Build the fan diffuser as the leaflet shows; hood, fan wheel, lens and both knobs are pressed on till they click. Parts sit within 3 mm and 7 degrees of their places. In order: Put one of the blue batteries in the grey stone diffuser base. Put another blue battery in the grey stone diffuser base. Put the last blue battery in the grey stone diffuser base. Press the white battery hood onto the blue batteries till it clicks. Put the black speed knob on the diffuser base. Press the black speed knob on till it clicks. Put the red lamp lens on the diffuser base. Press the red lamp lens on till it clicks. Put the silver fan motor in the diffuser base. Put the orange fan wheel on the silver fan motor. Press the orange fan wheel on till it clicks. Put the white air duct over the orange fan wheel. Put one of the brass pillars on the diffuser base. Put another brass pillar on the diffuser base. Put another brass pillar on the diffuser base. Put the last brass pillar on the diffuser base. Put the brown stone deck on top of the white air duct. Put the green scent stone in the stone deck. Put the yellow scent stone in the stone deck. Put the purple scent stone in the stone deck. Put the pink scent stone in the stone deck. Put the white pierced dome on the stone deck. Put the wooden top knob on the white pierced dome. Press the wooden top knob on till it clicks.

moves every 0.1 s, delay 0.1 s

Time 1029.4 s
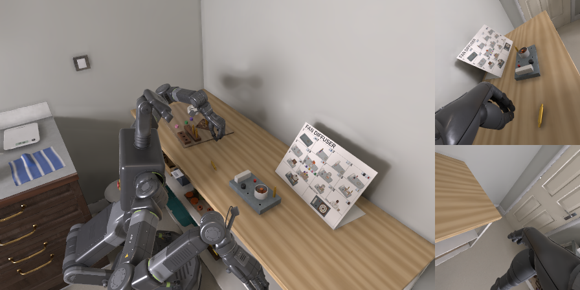C537 R519714367500600500587500451096t515488623i521606624m504606625r487607622l472604602e434708360 L496719557499600500410499543000t515459624i524449625m506449625r490460566l479461560e422690628

L512500479t501489496i498507497m499505497r500500497l501500497
Lt501494498i499504498m500503498l501500497
Lt500497499i499502499m500502499r500500497l501500497
L497496503500500500500t501498500i500501500m500501500
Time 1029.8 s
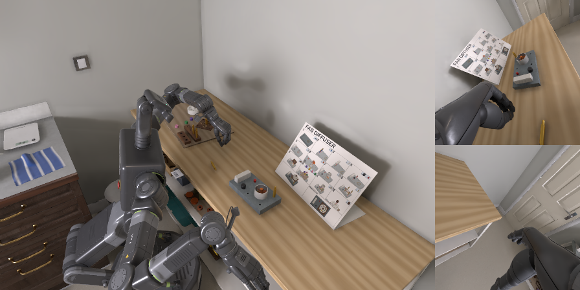C537 R519714367500600500587500451096t515488623i521606624m504606625r487607622l472604602e434708360 L501719549500600500410500544000t515458624i524450625m506449625r490460563l479461557e435687623

L494486509500500500500t500505501i501494501m500494501r500499500l500499500
L488481520t500515501i502484501m500484501r500500502l500500502
L479491537500498499500t500520500i500483500m500479500r500499503
L472503549t500517500i500483500r500500502
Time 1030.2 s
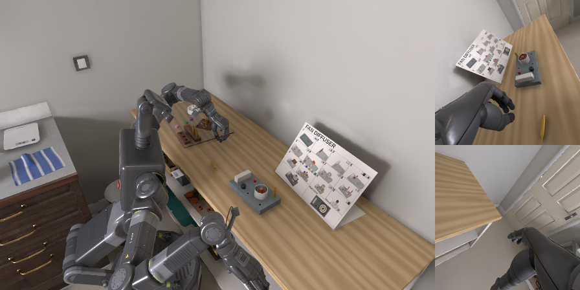C537 R519714367500600500587500451096t515488623i521606624m504606625r487607622l472604602e434708360 L498714554500600500410500544011t515466625i525441626m506440626r490459563l479460557e431687624

L469508554500498500500i499490499r500500502l500500502
L469508553499498501500
L470508551500498501500
L470509552500498501500
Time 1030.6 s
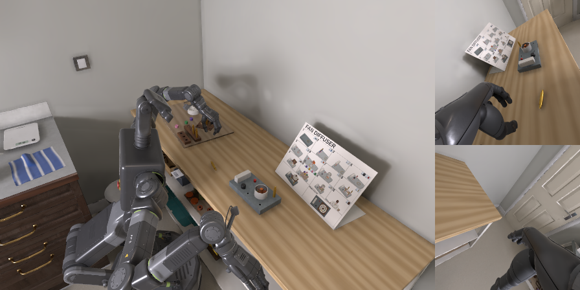C537 R518714367500600500587500451096t515488623i521606624m504606625r487607622l472604602e434708360 L485717576500600499409501540037t515479625i524428625m506428625r490459565l479461559e407694630

L470509553500498500500
L470509553500498500500
L470509552501498501500
L471508552501498501500e461509488
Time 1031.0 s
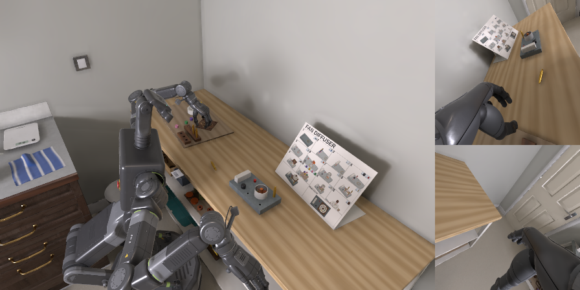C537 R518714367500600500587500451096t515488623i521606624m504606625r487607622l472604602e434708360 L472721598501600499407501538037t515479625i524427625m506427625r490459565l479461559e382700628

L471508551500498500500e466510487
L472509552500498500500e470508487
L472509551500498500500e478506489
L475510544
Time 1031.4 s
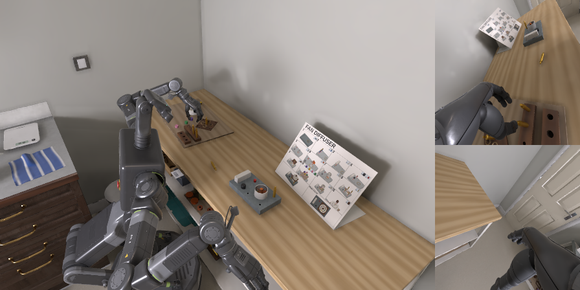C537 R518713367500600500587500451096t515488623i521606624m504606625r487607622l472604602e434708360 L459725620501600499406501535037t515479625i524427625m506427625r490459565l479461559e367703622

L484513529501499501500
L492514516
L498509506
hold
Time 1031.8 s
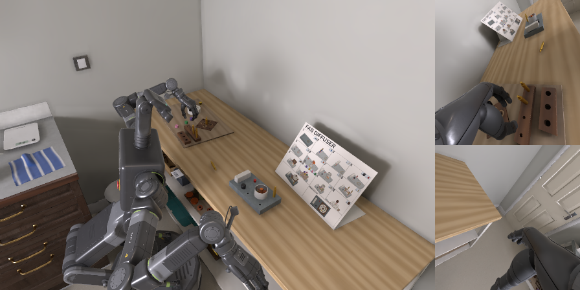C537 R518713367500600500587500451096t515488623i521606624m504606625r487607622l472604602e434708360 L452730631500600500406500534037t515480625i524427625m506427625r490459565l479461559e362705619

hold
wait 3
Lt500501500i500498501
Lt500508501i498490502m499508496
Lt500519501i495479501m499525477
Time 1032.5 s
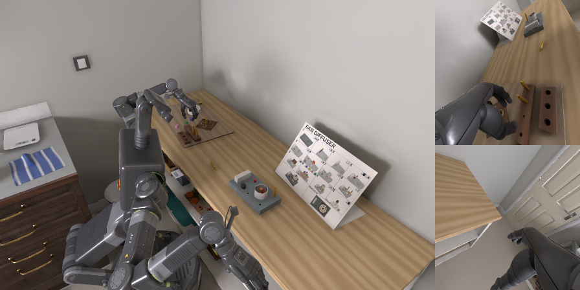C537 R518714367500600500587500451096t515488623i521606624m504606625r487607622l472604602e434708360 L453731631500600500406500534038t515480625i524426626m506428625r490459565l479461559e361705619

Lt500527499i493473498m499527462
Lt500525497i494477496m500519458
Li496487497m501505472
Lm501501488
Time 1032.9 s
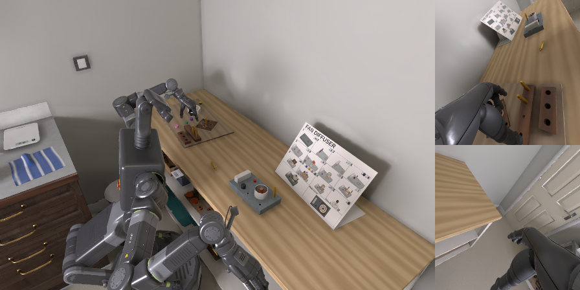C537 R518714367500600500587500451096t515488623i521606624m504606625r487607622l472604602e434708360 L453731631500600500406500534066t515508624i517397624m505456583r490459565l479461559e361705619

Li499499500m501500495
hold
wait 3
L501498499t500498501
L502489496499502499500t500488502i499505502
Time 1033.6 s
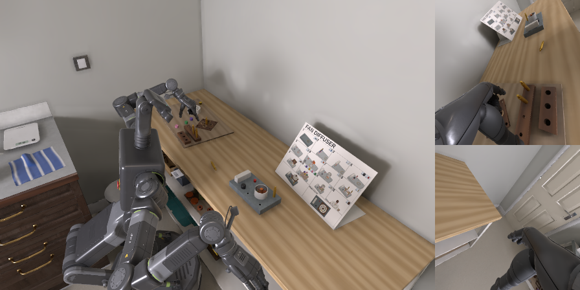C537 R518714367500600500587500451096t515488623i521606624m504606625r487607622l472604602e434708360 L453731631500600500406500534071t515512623i516394624m507456574r490459565l479461559e361705619

L504480490499506499500t500484501i499511502
L509483477499513498500t500486498i499511501
R501500500 L512492465499519497500t500490493i500512498
L514497459498522497500t500490486i500510492
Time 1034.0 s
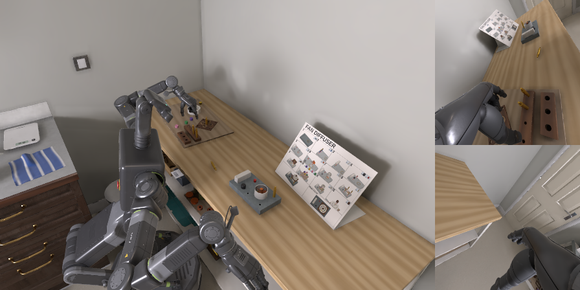C537 R518713367500600500587500451096t515488623i521606624m504606625r487607622l472604602e434708360 L454725626502600499409502542052t515497624i515405626m507456574r490459565l479461559e364704620

L514497458498523497500t501490485i501512485
L515496459498523497500t501490489i501511485
L514497459498523497500t502488494i502510489
L514497459498523496500t501490498i501510496
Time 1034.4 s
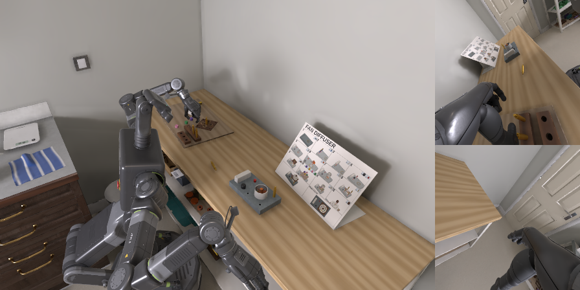C537 R518714367500600500587500451096t515488623i521606624m504606625r487607622l472604602e434708360 L460723608506600496428507569031t516485609i516420612m507456574r490459565l479461559e371702624

L514498461498522496500t501495499i501509499
L514501466498522495500i500505500
L513504472498522494500t500501500i501505500
L511507477498522492500
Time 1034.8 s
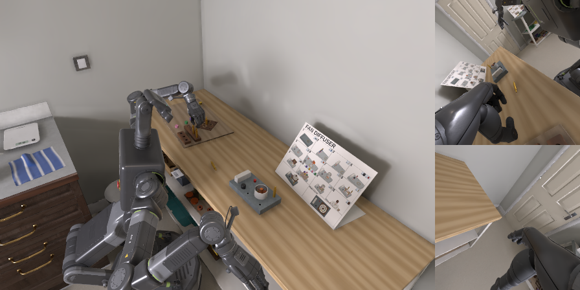C537 R518714367500600500587500451096t515488623i521606624m504606625r487607622l472604602e434708360 L466723592509599491456512589017t517476606i517431608m507456574r490459565l479461559e382700628

L511509480498521491500t500498500i500502500
L511510482498521491500t500496500
L511511482498521491500t500498499i500502499m500500499
L511511481498521491500t500499500i500501500m499500500e523495504
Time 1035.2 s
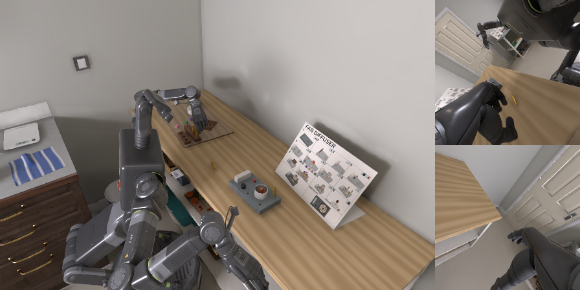C537 R518714367500600500587500451096t515488623i521606624m504606625r487607622l472604602e434708360 L471726582518597485487518598015t517475607i517434608m507456574r490459565l479461559e391700630

L511510481498521491500i500502500e524495502
L511509482499521490500t500497499i500503499m500500498r500500499l500500499e526498501
L511511482499522491500t501499500i500499500m500500501r500501501l500500501
L512511482499522491500m500500501
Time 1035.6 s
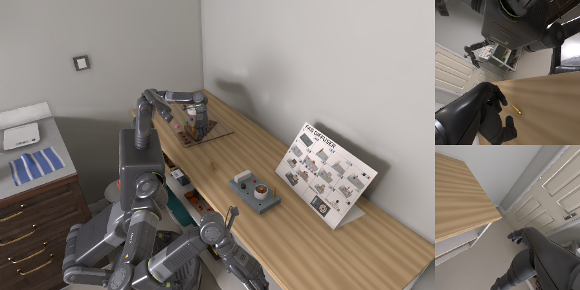C537 R518714367500600500587500451096t515488623i521606624m504606625r487607622l472604602e434708360 L476731574524594476520519596012t517473606i518436607m506456574r490459565l479461559e401699631

L512511482498521491500t500500501l500500501
L511510482498521491500
L511510482498521491500
L511510482499521490500
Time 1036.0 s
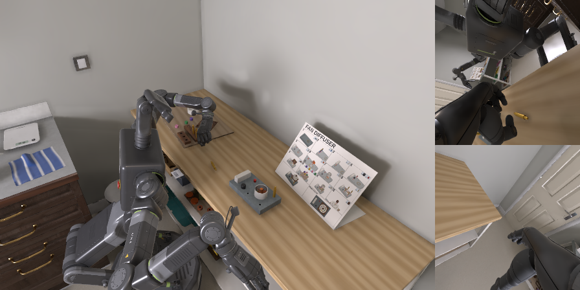C537 R519714367500600500587500451096t515488623i521606624m504606625r487607622l472604602e434708360 L482736565527590466551517584012t517472607i518434607m506457575r490460566l478461560e414700630

L512510482499521490500
L512510482499522491500e533502491
L512511482499521491500e533502489
L510511484499520491500e529503489
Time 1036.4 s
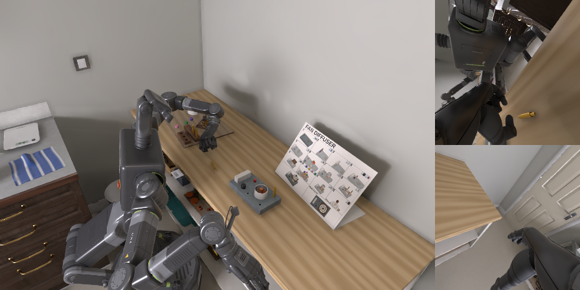C537 R519714367500600500587500451096t515488623i521606624m504606625r487607622l472604602e434708360 L487740557527586456577509563012t517472607i518434607m506457575r490460566l478461560e428701627

L508512487499518492500
L506515491499513495500
L504517494499506497500
L501520497
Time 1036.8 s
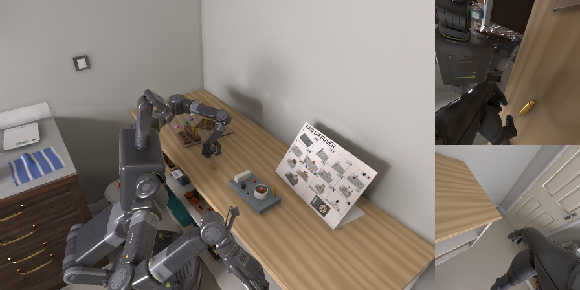C537 R519714367500600500587500451096t515488623i521606624m504606625r487607622l472604602e434708360 L491745551523582448591501542012t517472607i518434607m506457575r490460566l478461560e439704623

L499519500
L499512501
hold
hold
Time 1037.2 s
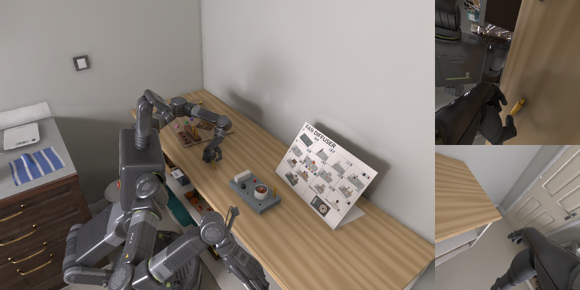C537 R519714367500600500587500451096t515488623i521606624m504606625r487607622l472604602e434708360 L491753550524582447591500540012t517472607i518434607m506457575r490460566l478461560e440707622

hold
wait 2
L498499502
L498498502
hold
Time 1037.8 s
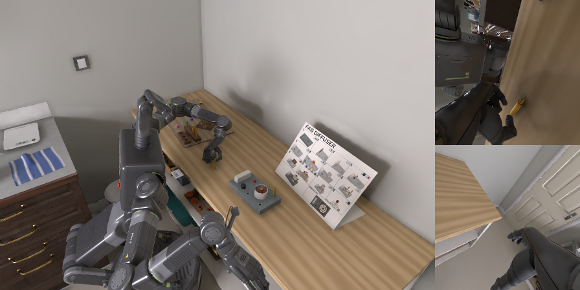C537 R519714367500600500587500451096t515488623i521606624m504606625r487607622l472604602e434708360 L491753550524582447591500540012t517472607i518434607m506457575r490460566l478461560e439707622

L499499501
hold
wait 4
L499502500500502500500
L499505500500504500500
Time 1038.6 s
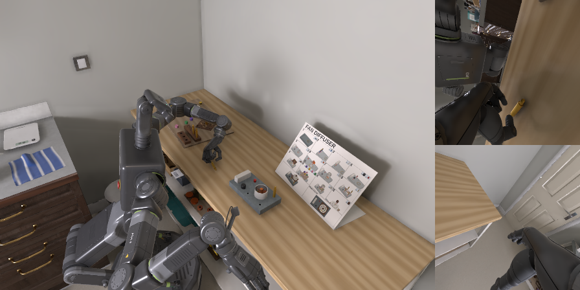C537 R519714367500600500587500451096t515488623i521606624m504606625r487607622l472604602e434708360 L491753550524582447592500540012t517472607i518434607m506457575r490460566l478461560e439707622

L499507500500505500500
L499508500500504500500e505500497
L499509501
L499510501
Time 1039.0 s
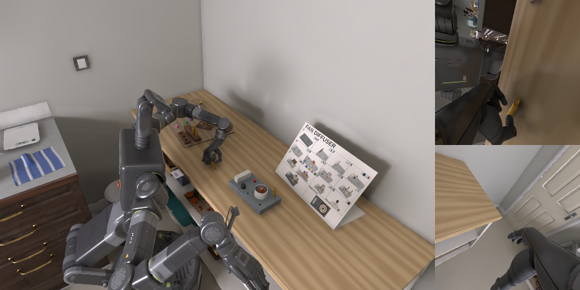C537 R519714367500600500587500451096t515488623i521606624m504606625r487607622l472604602e434708360 L490756550520582446594500535012t517472607i518434607m506457575r490460566l478461560e441708621

L499509501
L499506501
hold
hold
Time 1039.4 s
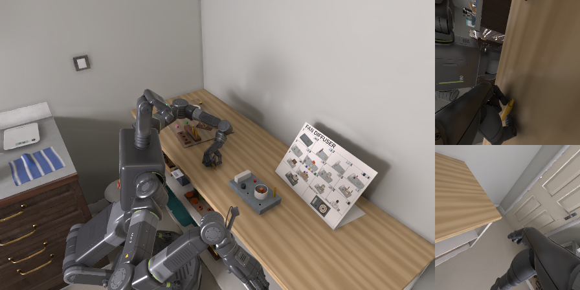C537 R519714367500600500587500451096t515488623i521606624m504606625r487607622l472604602e433708360 L490759550520582446594500535012t517472607i518434607m506457575r490460566l478461560e441709621

hold
Lt500495500i500505501
hold
L500499500
Li501506500
Li501506500
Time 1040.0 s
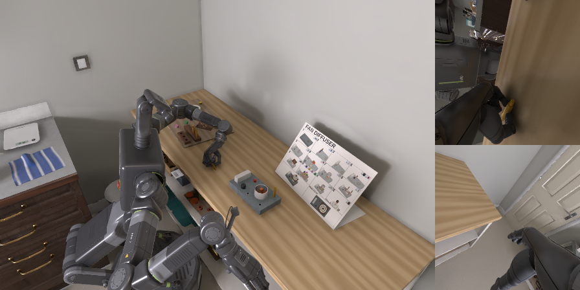C537 R519714367500600500587500451096t515488623i521606624m504606625r487607622l472604602e433708360 L490759550520582446594500535005t517468607i518438608m506457574r490460566l478461560e441709621

Lt501499500i501506500
Lt501497500i500501500
Lt500500499i500502499
Lt501497497i501505497m500500498r500499498l501500498
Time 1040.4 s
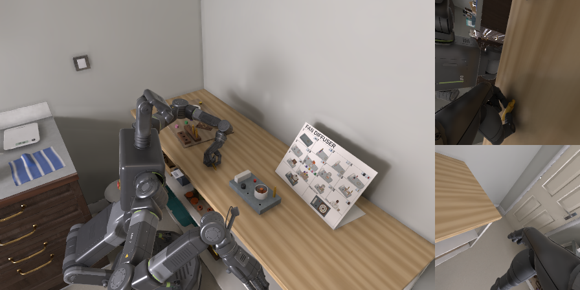C537 R519714367500600500587500451096t515488623i521606624m504606625r487607622l472604602e433708360 L490759550520582446594500535002t517467607i519442609m506457574r490460566l478461560e441709621

L499500501t501494496i502508495m500500497r500500497
Lt501496498i501505497m500500497l501500497
Lt500497499i500504498m500500497r500500497
Lt500499499i500503498m500500497r500500497l500500497
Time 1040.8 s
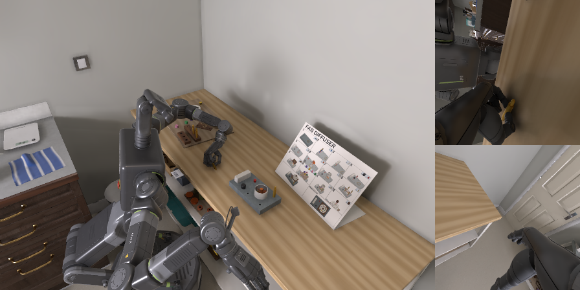C537 R519714367500600500587500451096t515488623i521606624m504606625r487607622l472604602e433708360 L490759550520582446594500535002t518466606i519443608m506457572r490460564l479461558e441709621

Lm500500497r500500497
Lm500500497r500500497l500500498
Lm500500497r500499498l500499498
hold
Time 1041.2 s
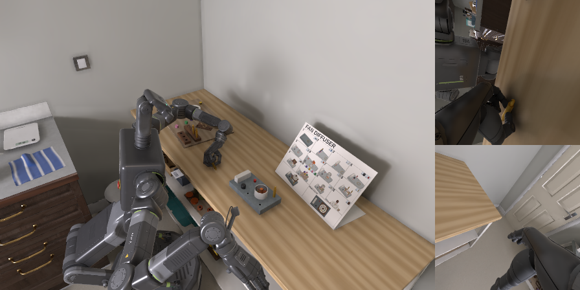C537 R519714367500600500587500451096t515488623i521606624m504606625r487607622l472604602e434708360 L490759550520582446594500535002t518466606i519443608m506456567r490460560l479460554e441709621

hold
Lm500499499r499499499l500499499
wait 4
L499498501
L499496501
L500494501
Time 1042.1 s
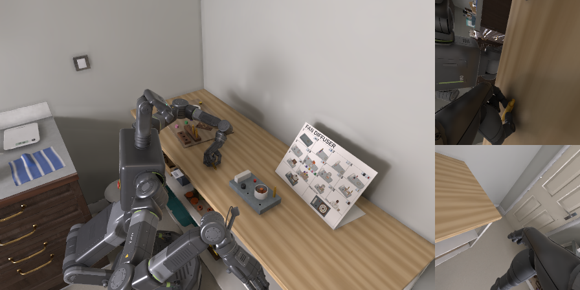C537 R519714367500600500587500451096t515488623i521606624m504606625r487607622l472604602e433708360 L490759550520582446594500535002t518466606i519443608m506456565r490459558l478459553e441709621

L500492501
L499490501
L499488501
L499487501t499498499m500500499r500499499
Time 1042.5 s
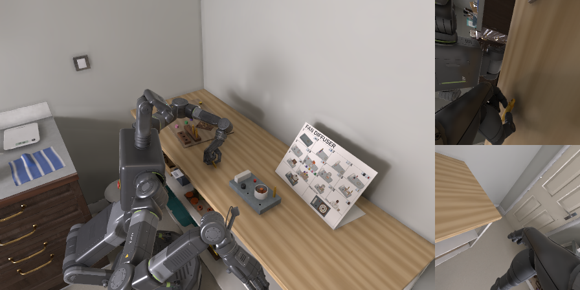C537 R519714367500600500587500451096t515488623i521606624m504606625r487607622l472604602e433708360 L490756550520582446594500535002t518466606i519443608m506456565r490459558l478459553e441708621

L499484500t499497499i501505498l500500499
L499482500t499496498i501505497m500500498r500499498e501490500
L500479501t500495497i501506497r500499498l500500499
L499479501t500494497i501507496
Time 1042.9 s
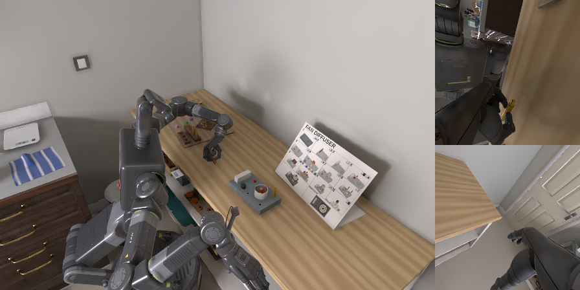C537 R519714367500600500587500451096t515488623i521606624m504606625r487607622l472604602e433708360 L490749550520582446594500535002t517466606i519443608m506455564r490458557l478459552e441706621

L499481501l500500499
L499485501m500499499
L499490501
L499495501
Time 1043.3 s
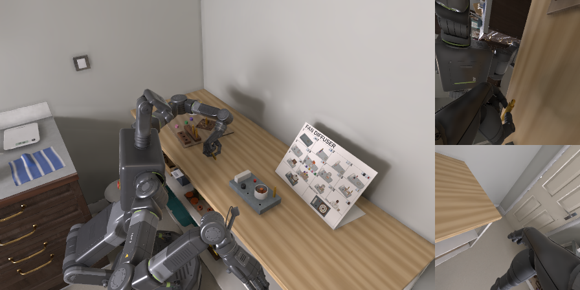C537 R519714367500600500587500451096t515488623i521606624m504606625r487607622l472604602e433708360 L490742550520582446594500535002t517466606i518443608m506455563r490457556l478459551e441703622

hold
hold
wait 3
L498484502
L497471504500499501500e498487501
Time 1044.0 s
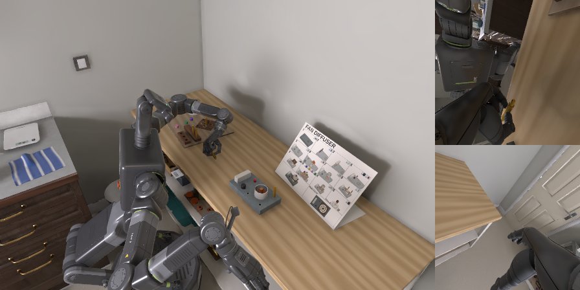C537 R519714367500600500587500451096t515488623i521606624m504606625r487607622l472604602e433708360 L490741550520582446594500535003t517466606i518443608m506455563r490457556l478459551e441702622

L495474505501492505500e494487503
L494486506501485510500e488493506
L493493508500481512500
L492495510500480512500
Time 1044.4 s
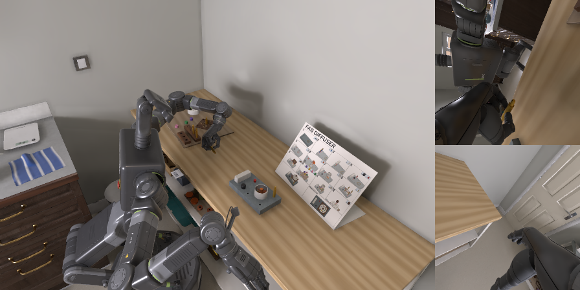C537 R519714367500600500587500451096t515488623i521606624m504606625r487607622l472604602e434708360 L489732552520584449589506545003t517466606i518443608m506455563r490457556l478459551e438698623

L491496510501480513500
L492497510501481513500
L492496510500481512500
L492496510500480512500e476496507
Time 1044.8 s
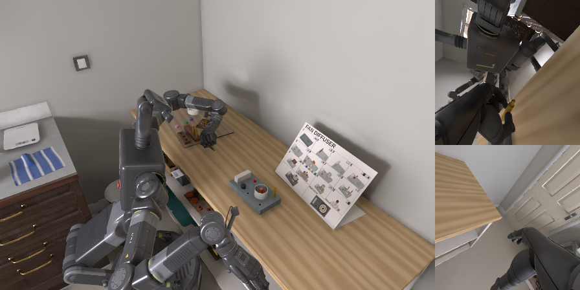C537 R519714367500600500587500451096t515488623i521606624m504606625r487607622l472604602e434708360 L486731556518588455570521569003t517466606i518443608m506455563r490457556l478459551e430699626

L491497510501480512500
L492497510501481512500
L492497510501481512500
L492496510501480512500
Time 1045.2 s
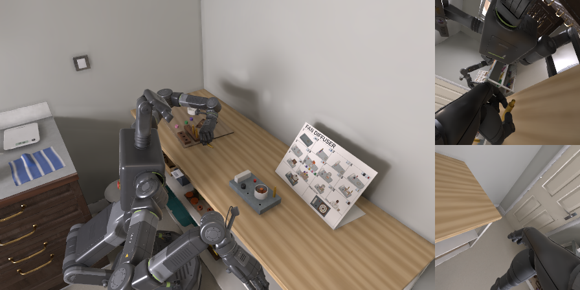C537 R519714367500600500587500451096t515488623i521606624m504606625r487607622l472604602e434708360 L482730560514591461543530585003t517466606i518443608m506455563r490457556l478459551e420698629

L492497510501480513500
L492497511500480513500
L492496510500480512500
L493496510501480512500
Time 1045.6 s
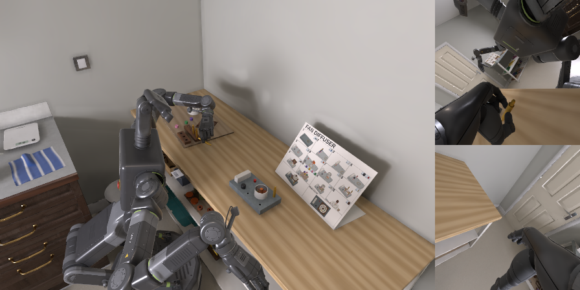C537 R518714367500600500587500451096t515488623i521606624m504606625r487607622l472604602e434708360 L479729564507593465510534593003t517466606i518443608m506455563r490457556l478459551e410698630

L493496510501480512500
L493497511501481512500
L493497511501481512500
L492497511501480513500
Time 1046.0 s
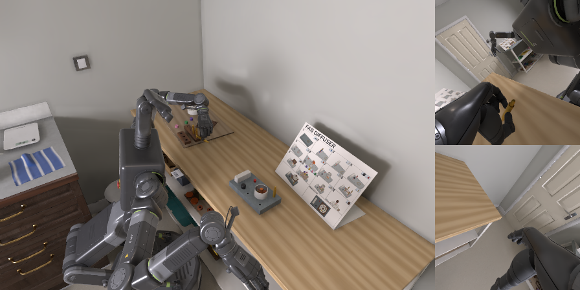C537 R518714367500600500587500451096t515488623i521606624m504606625r487607622l472604602e434708360 L475728568501594467477532592003t517466606i518443608m506455563r490457556l478459551e400698631

L492497510501480513500
L493497510501480513500
L493497511501480512500
L493497512500481512500
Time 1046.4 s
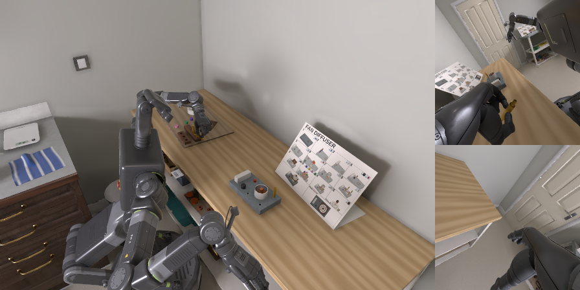C537 R518714367500600500587500451096t515488623i521606624m504606625r487607622l472604602e434708360 L472727573492594467446523581003t517466606i518443608m506455563r490457556l478459551e392699630

L490498516497481511500
L486498522494481510500
L482499528491481509500
L480500532489482507500e462512488
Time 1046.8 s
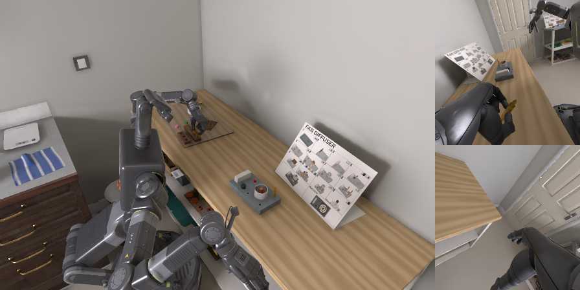C537 R519714367500600500587500451096t515488623i521606624m504606625r487607622l472604602e434708360 L467726579487591461422516561003t517466606i518443608m506455563r490457556l478459551e382701628

L478500536488482506500e463514486
L478500535487482506500
L479500534487482506500
L478501534487482507500t500495497i501506497
